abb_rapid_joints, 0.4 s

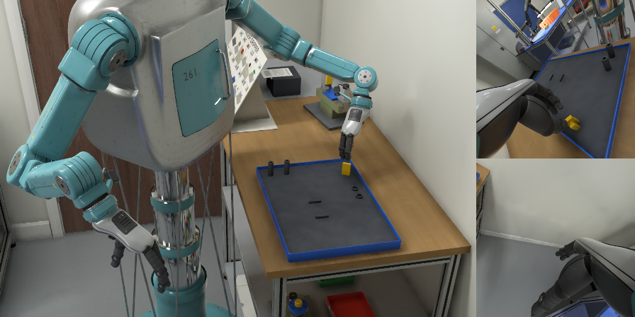R joints -22 29 46 124 53 -83 -15, 287 -482 1093, 0 0 -100, 100 0 0, 96, tips 15 -12 123, 21 106 124, 4 106 125. L joints 16 47 -19 73 88 -75 -89, 378 368 946, 0 0 -100, -16 99 0, 20, tips 15 -29 125, 24 -64 126, 6 -64 125. Torso joints 513. Base. Camera 910 -1150 1888, -44 73 -52, 86 51 -1
T_ROB_R: MoveAbsJ [-22.2,28.9,46.0,123.7,52.9,-83.1,-14.9], vmax, fine, tool0;
T_ROB_R: g_MoveTo 96.0;
T_ROB_R: Set_thumb [15.0,-12.0,123.1];
T_ROB_R: Set_index [21.2,105.6,124.3];
T_ROB_R: Set_middle [4.0,106.3,125.3];
T_ROB_L: MoveAbsJ [15.7,46.7,-19.4,72.8,87.6,-75.5,-89.1], vmax, fine, tool0;
T_ROB_L: g_MoveTo 20.3;
T_ROB_L: Set_thumb [15.3,-29.1,124.6];
T_ROB_L: Set_index [24.2,-64.3,125.8];
T_ROB_L: Set_middle [6.4,-64.4,125.2];
Set_torso [513.1];
Set_base [0.0,0.0,0.0];

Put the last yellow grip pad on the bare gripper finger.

T_ROB_L: MoveAbsJ [17.2,43.0,-20.8,65.2,86.3,-73.8,-94.5], vmax, fine, tool0;
T_ROB_L: g_MoveTo 20.6;
T_ROB_L: Set_thumb [15.2,-29.8,124.7];
T_ROB_L: Set_index [24.2,-64.5,125.8];
T_ROB_L: Set_middle [6.7,-64.8,125.9];
